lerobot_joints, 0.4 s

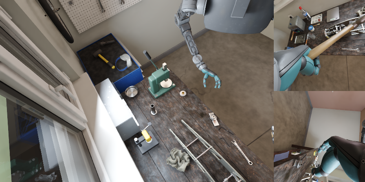R joints -44 21 -29 112 -76 12 -3, 232 -25 158, 86 15 -49, -13 99 8, 66, tips 17 15 125, 21 86 125, 4 106 126, -13 107 121. L joints 63 67 -58 91 70 -86 18, 536 450 434, -41 10 -91, -91 -2 41, 0, tips 7 -66 107, 13 -30 92, 5 -52 68, -8 -35 59. Torso joints 741. Base. Camera 972 -75 1243, -42 -37 -83, -39 90 -20
{"right_j1.pos": -43.6, "right_j2.pos": 20.7, "right_j3.pos": -29.4, "right_j4.pos": 112.2, "right_j5.pos": -75.7, "right_j6.pos": 11.8, "right_j7.pos": -3.3, "right_grip.pos": 69, "right_thumb_x.pos": 16.8, "right_thumb_y.pos": 15.1, "right_thumb_z.pos": 124.6, "right_index_x.pos": 21.2, "right_index_y.pos": 85.8, "right_index_z.pos": 125.3, "right_middle_x.pos": 3.8, "right_middle_y.pos": 106.0, "right_middle_z.pos": 125.6, "right_ring_x.pos": -12.6, "right_ring_y.pos": 107.1, "right_ring_z.pos": 121.5, "left_j1.pos": 62.9, "left_j2.pos": 66.8, "left_j3.pos": -58.1, "left_j4.pos": 90.8, "left_j5.pos": 69.9, "left_j6.pos": -86.5, "left_j7.pos": 18.3, "left_grip.pos": 0, "left_thumb_x.pos": 7.2, "left_thumb_y.pos": -66.2, "left_thumb_z.pos": 106.8, "left_index_x.pos": 12.8, "left_index_y.pos": -29.7, "left_index_z.pos": 92.5, "left_middle_x.pos": 5.2, "left_middle_y.pos": -51.5, "left_middle_z.pos": 67.6, "left_ring_x.pos": -8.4, "left_ring_y.pos": -35.2, "left_ring_z.pos": 59.4, "t1.pos": 741.4, "forward.pos": 0.0, "left.pos": 0.0, "turn_left.pos": 0.0}

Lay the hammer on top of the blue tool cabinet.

{"right_j1.pos": -43.7, "right_j2.pos": 20.7, "right_j3.pos": -29.3, "right_j4.pos": 112.2, "right_j5.pos": -75.7, "right_j6.pos": 11.8, "right_j7.pos": -3.4, "right_grip.pos": 69, "right_thumb_x.pos": 16.9, "right_thumb_y.pos": 14.9, "right_thumb_z.pos": 124.6, "right_index_x.pos": 21.1, "right_index_y.pos": 86.4, "right_index_z.pos": 125.6, "right_middle_x.pos": 3.8, "right_middle_y.pos": 105.6, "right_middle_z.pos": 125.7, "right_ring_x.pos": -12.5, "right_ring_y.pos": 107.1, "right_ring_z.pos": 121.5, "left_j1.pos": 62.5, "left_j2.pos": 67.3, "left_j3.pos": -57.7, "left_j4.pos": 91.0, "left_j5.pos": 70.6, "left_j6.pos": -85.5, "left_j7.pos": 18.3, "left_grip.pos": 0, "left_thumb_x.pos": 16.4, "left_thumb_y.pos": -81.3, "left_thumb_z.pos": 94.5, "left_index_x.pos": 8.2, "left_index_y.pos": -26.6, "left_index_z.pos": 82.8, "left_middle_x.pos": 5.3, "left_middle_y.pos": -50.7, "left_middle_z.pos": 62.9, "left_ring_x.pos": -8.1, "left_ring_y.pos": -37.6, "left_ring_z.pos": 53.7, "t1.pos": 741.6, "forward.pos": -7.8, "left.pos": -10.3, "turn_left.pos": -5.3}
